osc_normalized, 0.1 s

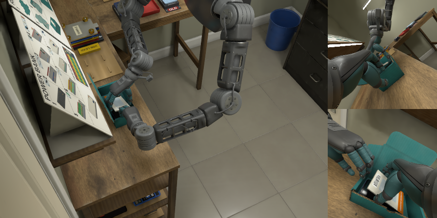R 524 172 864, 17 18 -97, 98 2 18, 73, tips 15 3 125, 24 93 125, 7 89 125, -10 40 64. L 516 256 863, 13 -51 -85, 9 86 -50, 28, tips 15 -25 124, 20 -68 126, 4 -68 125, -13 -69 121. Base. Camera 773 1122 2110, -26 -54 -80, -90 43 0

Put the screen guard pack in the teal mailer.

[-0.007, -0.002, 0.050, 0.000, 0.000, 0.000, -0.79, 0.001, -0.007, 0.000, 0.000, 0.000, 0.000, 0.000, 0.000, 0.000, 0.000, 0.000, 0.000, 0.000, 0.000, 0.000, 0.000, 0.000, 0.000, 0.49, 0.000, 0.000, 0.000, 0.000, 0.000, 0.000, 0.000, 0.000, 0.000, 0.000, 0.000, 0.000, 0.000, 0.000, 0.000]
